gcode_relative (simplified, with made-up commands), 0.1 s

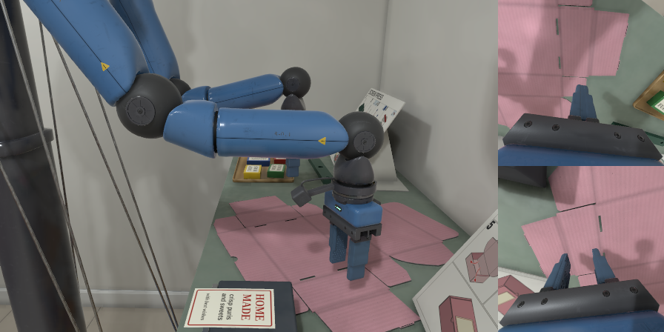R 591 -203 54, -1 0 -100, -38 92 0, 43. L 516 127 107, 0 0 -100, -28 96 0, 0. Base. Camera 458 -738 401, -6 95 -31, 100 6 -1

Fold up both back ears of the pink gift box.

T1 G91 G1 X0.5 Y0.7 Z-0.4 A-0.2 B0.1 C0.5 S3.0
T2 G91 G1 X-11.5 Y-10.8 Z-13.4 A-0.1 B0.0 C1.8 S0.0
